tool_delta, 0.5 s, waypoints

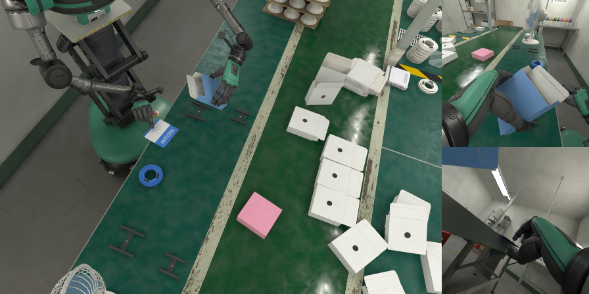R -214 1038 695, 34 37 -86, 13 -93 -34, 10, tips 15 28 124, 16 64 125, 6 43 73, -10 40 65, -21 39 59. L 20 913 790, -64 75 -17, -16 9 98, 96, tips 15 16 120, 21 -113 121, 4 -109 124, -13 -107 122, -28 -103 103. Base. Camera 1039, 5 86 50, 100 -6 0

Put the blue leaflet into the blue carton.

R499502507501500500490t499507501i500492501m500501501r500500502l499500501 L500500500t498495501i500509503m501501500r501504501l500500500 B501500500
